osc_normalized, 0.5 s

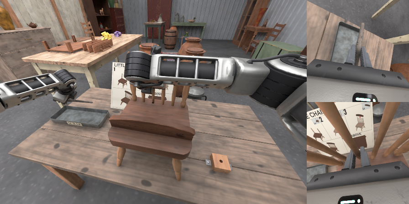R 534 44 878, 76 -10 -64, -12 -99 0, 15. L 578 526 738, 29 57 -77, 95 -7 30, 14. Base. Head 5 38. Camera 126 8 1111, 79 7 -62, 9 -100 0

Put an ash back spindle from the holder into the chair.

[0.004, 0.005, -0.031, 0.000, 0.000, 0.000, 1.00, 0.000, 0.000, 0.000, 0.000, 0.000, 0.000, 1.00, 0.000, 0.000, 0.000, 0.000, 0.000]
